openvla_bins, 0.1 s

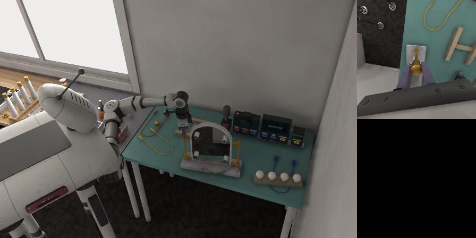R 29 72 1720, 8 75 66, -3 -66 75, 27. Base. Camera 1415, -8 -75 -66

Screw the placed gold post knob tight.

128 128 128 128 128 128 92 128 128 128
